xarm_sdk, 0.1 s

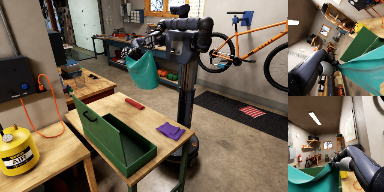R 524 -201 557, 69 62 -37, 67 -37 65, 0, tips 16 43 125, 23 52 126, 6 49 127, -13 47 122, -28 49 110. L 526 90 652, 33 34 -88, -94 14 -30, 0, tips 14 -48 123, 24 -54 127, 3 -45 124, -12 -47 122, -28 -49 109. Base. Camera 1371 953 926, -59 -66 -46, -74 68 -2
right.set_servo_cartesian([523.9, -200.8, 557.3, 120.0, -41.8, 110.5])
right.set_gripper_position(0)
right.move_thumb(15.8, 42.8, 125.4)
right.move_index(23.4, 52.2, 126.3)
right.move_middle(5.7, 49.1, 126.6)
right.move_ring(-12.7, 46.8, 121.7)
right.move_little(-28.0, 48.8, 109.5)
left.set_servo_cartesian([526.4, 90.3, 652.3, -161.3, 21.3, -91.4])
left.set_gripper_position(0)
left.move_thumb(14.2, -47.8, 123.0)
left.move_index(23.6, -54.3, 126.9)
left.move_middle(2.8, -45.4, 124.4)
left.move_ring(-12.3, -46.6, 121.9)
left.move_little(-27.6, -48.9, 109.0)
base.move(0.0, 0.0, 0.0)

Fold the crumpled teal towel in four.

right.set_servo_cartesian([523.3, -211.6, 549.6, 127.3, -40.2, 109.4])
right.move_thumb(18.8, 77.2, 108.7)
right.move_index(18.5, 30.7, 116.5)
right.move_middle(5.0, 38.6, 120.6)
right.move_ring(-12.7, 47.6, 121.6)
right.move_little(-28.0, 49.3, 109.5)
left.set_servo_cartesian([524.7, 91.3, 625.7, -160.8, 17.5, -91.0])
left.move_thumb(19.2, -73.3, 108.4)
left.move_index(18.7, -31.1, 116.2)
left.move_middle(4.7, -39.0, 121.1)
left.move_ring(-12.3, -47.4, 121.9)
